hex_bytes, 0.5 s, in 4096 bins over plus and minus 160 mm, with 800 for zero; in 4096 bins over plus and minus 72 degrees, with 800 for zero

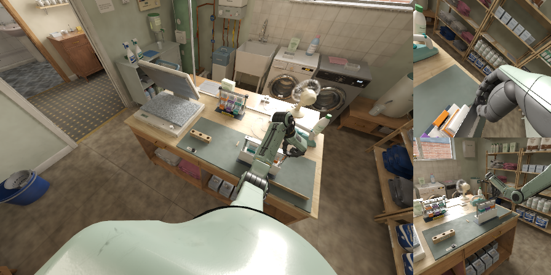R 470 692 456, 1 100 0, 92 -1 -38, 19, tips 12 36 147, 31 72 149, 8 76 150, -13 50 69. Base. Camera 944, 0 78 63, 100 0 0

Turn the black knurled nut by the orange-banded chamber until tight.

7FC808802802808846F897F37C481580981B80D7FF8288188008137EF800800800
